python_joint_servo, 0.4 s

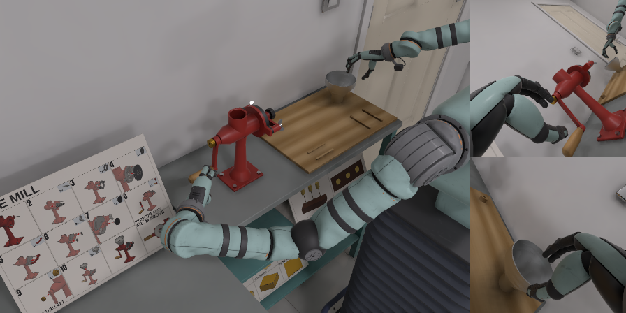R joints 62 79 -78 101 -125 13 -152, 557 -279 959, 29 17 -94, 82 47 33, 48, tips 13 9 105, 20 70 106, 5 70 105. L joints 21 31 60 72 146 -137 -21, 410 488 992, 49 -59 -64, -42 49 -77, 42, tips 13 -12 104, 20 -66 105, 6 -67 105. Torso joints 290. Base. Camera -228 931 1779, 58 -47 -67, -63 -77 0
right.servo_j([1.089, 1.371, -1.355, 1.755, -2.178, 0.228, -2.653])
right.gripper.move(0.048)
right.move_thumb(0.013, 0.009, 0.105)
right.move_index(0.020, 0.070, 0.106)
right.move_middle(0.005, 0.070, 0.105)
left.servo_j([0.369, 0.535, 1.039, 1.259, 2.541, -2.398, -0.366])
left.gripper.move(0.042)
left.move_thumb(0.013, -0.012, 0.104)
left.move_index(0.020, -0.066, 0.105)
left.move_middle(0.006, -0.067, 0.105)
torso.move(0.290)
base.move(0.000, 0.000, 0.000)

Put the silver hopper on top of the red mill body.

right.servo_j([1.041, 1.348, -1.325, 1.737, -2.225, 0.221, -2.633])
right.gripper.move(0.037)
right.move_thumb(0.013, 0.015, 0.104)
right.move_index(0.020, 0.066, 0.105)
right.move_middle(0.005, 0.065, 0.105)
